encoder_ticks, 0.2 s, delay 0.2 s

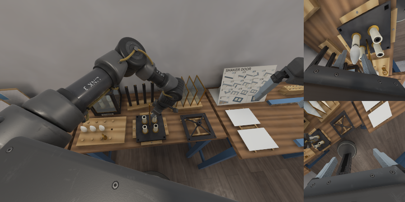R joints -33 140 53 121 -72 37 163, 428 -309 506, 0 0 -100, 0 -100 0, 110. L joints 92 -8 -131 82 -68 2 -106, 511 96 144, 9 32 -94, -95 30 1, 45. Torso joints 934. Base. Head 14 52. Camera 123 18 773, 60 15 -79, 25 -97 0
1673,3641,2645,3424,1229,2469,3898,110,3091,1954,560,2986,1269,2067,838,45,934,0,0,2048,2210,2639

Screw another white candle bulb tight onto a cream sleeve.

1671,3639,2645,3425,1230,2466,3899,110,3204,1972,609,3011,1216,2187,902,45,935,0,0,2048,2210,2639
